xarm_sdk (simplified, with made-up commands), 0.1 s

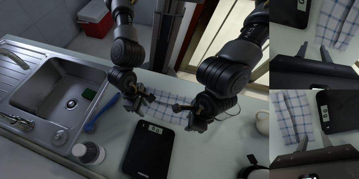R 669 55 864, -1 38 -93, 100 1 0, 44. L 664 250 861, 0 0 -100, -100 -1 0, 44. Camera 879 106 1379, -48 -20 -85, -34 94 -3
right.set_servo_cartesian([669.2, 55.3, 863.5, -179.9, -22.1, 90.5])
right.set_gripper_position(337)
left.set_servo_cartesian([663.6, 249.5, 860.7, 180.0, -0.2, -89.2])
left.set_gripper_position(337)

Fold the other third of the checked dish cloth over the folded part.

right.set_servo_cartesian([665.7, 53.5, 857.7, -179.9, -22.1, 90.5])
left.set_servo_cartesian([661.0, 249.5, 855.1, 180.0, -0.2, -89.2])
